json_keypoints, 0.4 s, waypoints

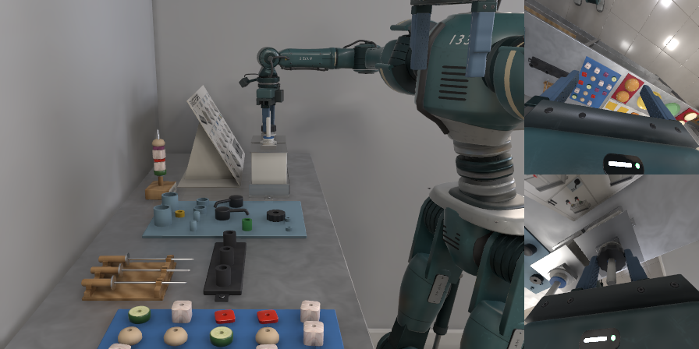R 306 -594 1043, -1 0 -100, -52 -86 0, 45. L 351 348 1294, 0 0 -100, 0 100 0, 110. Base. Camera 763 942 1341, -26 -93 -27, -96 27 0
{"right": {"points": [307.2, -594.0, 1162.6, 323.3, -565.7, 1042.6, 289.6, -621.4, 1042.6]}, "left": {"points": [351.4, 348.1, 1414.0, 351.2, 412.9, 1293.9, 351.6, 282.9, 1294.1]}, "base": [0.0, 0.0, 0.000]}

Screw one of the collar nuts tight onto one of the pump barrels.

{"right": {"points": [307.3, -593.5, 1162.5, 336.8, -590.2, 1042.3, 276.0, -596.7, 1042.7]}, "left": {"points": [351.1, 347.4, 1413.9, 351.0, 412.1, 1293.8, 351.3, 282.1, 1294.1]}, "base": [0.1, 0.2, 0.000]}
